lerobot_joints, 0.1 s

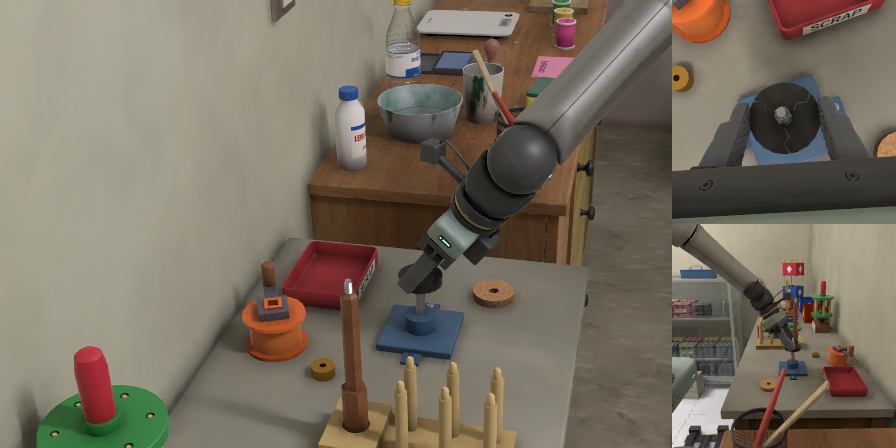R joints 55 25 77 126 -80 42 -89, 534 35 858, 56 -16 -81, -27 -96 0, 53. Torso joints 345. Camera 293 1104 1518, 27 -84 -47, -96 -28 -5
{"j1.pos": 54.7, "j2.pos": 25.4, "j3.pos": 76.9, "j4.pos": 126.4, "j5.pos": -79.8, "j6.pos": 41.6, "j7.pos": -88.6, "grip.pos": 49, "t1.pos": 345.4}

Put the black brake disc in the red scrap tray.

{"j1.pos": 60.1, "j2.pos": 23.5, "j3.pos": 82.9, "j4.pos": 124.1, "j5.pos": -72.8, "j6.pos": 42.8, "j7.pos": -95.6, "grip.pos": 44, "t1.pos": 345.2}
